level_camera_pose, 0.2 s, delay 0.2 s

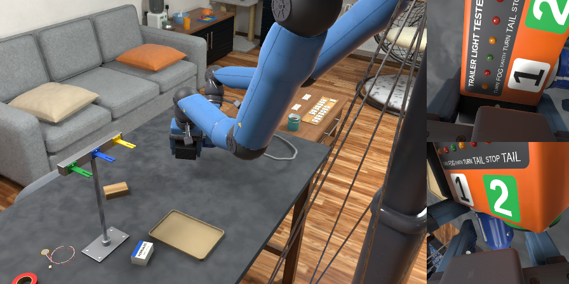R 3 717 1173, -7 83 -56, 2 56 83, 60. L -75 734 1136, -3 97 22, 100 4 -6, 74. Base. Camera 860, 1 52 85, 100 -2 0
R501679543493583444502556583060 L481683534497597522600504494074 B500500500

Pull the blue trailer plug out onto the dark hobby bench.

R501680543493583444502556583060 L481683534498597523600504494064
